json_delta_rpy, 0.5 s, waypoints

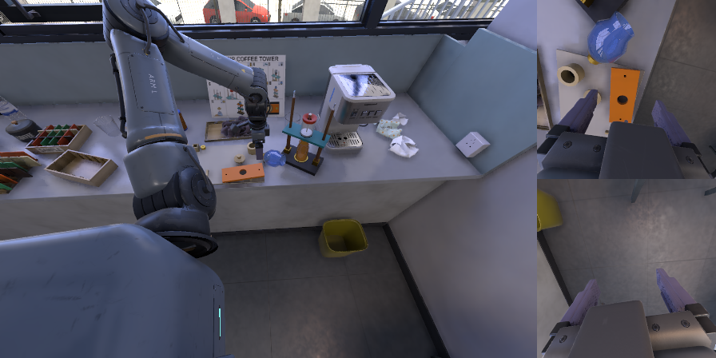R 530 -256 947, 0 0 -100, 0 -100 0, 94. L 219 627 1155, 0 0 -100, -5 -100 0, 91. Base. Head 81 55. Camera 172 71 1717, 9 57 -82, 99 -16 0

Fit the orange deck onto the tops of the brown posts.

{"right": {"position": {"x": 0.2, "y": 0.1, "z": 0.1}, "rotation": {"roll": -0.1, "pitch": 0.0, "yaw": 0.0}}, "left": {"position": {"x": -80.3, "y": 2.2, "z": -93.5}, "rotation": {"roll": -0.1, "pitch": -0.1, "yaw": 3.9}, "grip": 1.00}, "base": {"forward": -0.1, "left": 0.0, "turn_left": 0.0}, "head": {"pan": -0.1, "tilt": 0.0}}
